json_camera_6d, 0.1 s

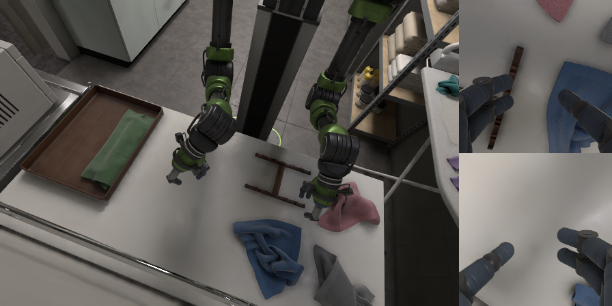R -127 74 684, -18 51 84, 84 -37 40, 44, tips 0 -31 146, 12 30 146, -12 30 146. L 246 164 712, -10 52 85, -8 84 -53, 45, tips 0 32 146, 12 -31 147, -12 -30 147. Base. Camera 1628, 9 -48 -87
{"right": {"position": [-0.127, 0.074, 0.684], "rotation": [-0.518, -0.774, 0.364, 0.837, -0.370, 0.402], "gripper": 0.044, "thumb": [0.000, -0.031, 0.146], "index": [0.012, 0.030, 0.146], "middle": [-0.012, 0.030, 0.146]}, "left": {"position": [0.246, 0.164, 0.712], "rotation": [0.992, 0.123, 0.038, -0.084, 0.843, -0.531], "gripper": 0.045, "thumb": [0.000, 0.032, 0.146], "index": [0.012, -0.031, 0.147], "middle": [-0.012, -0.030, 0.147]}, "base": [0.000, 0.000, 0.000]}

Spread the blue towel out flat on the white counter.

{"right": {"position": [-0.096, 0.099, 0.676], "rotation": [-0.677, -0.674, 0.295, 0.721, -0.528, 0.449], "gripper": 0.044, "thumb": [0.000, -0.031, 0.146], "index": [0.012, 0.030, 0.146], "middle": [-0.012, 0.030, 0.146]}, "left": {"position": [0.243, 0.181, 0.706], "rotation": [0.992, 0.125, 0.033, -0.090, 0.852, -0.516], "gripper": 0.041, "thumb": [0.000, 0.028, 0.145], "index": [0.012, -0.028, 0.146], "middle": [-0.012, -0.027, 0.146]}, "base": [0.000, 0.000, 0.000]}
